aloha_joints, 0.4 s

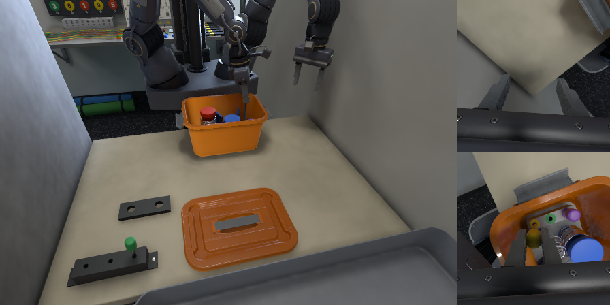R joints -44 42 7 115 -27 30 5, 303 104 158, 7 19 -98, 93 -37 0, 20. L joints 13 10 3 118 -26 51 -48, 360 303 207, 0 0 -100, -81 -59 0, 65. Torso joints 526. Base. Camera 1025 -209 557, -72 25 -64, 32 95 1
[0.230, 0.172, 0.050, 2.060, -0.452, 0.898, -0.840, 0.59, -0.772, 0.731, 0.116, 2.006, -0.478, 0.528, 0.089, 0.18, 0.526, 0.000, 0.000, 0.000]

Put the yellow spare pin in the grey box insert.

[0.230, 0.172, 0.050, 2.060, -0.452, 0.898, -0.840, 0.59, -0.748, 0.784, 0.111, 2.007, -0.482, 0.476, 0.078, 0.00, 0.526, 0.000, 0.000, 0.000]
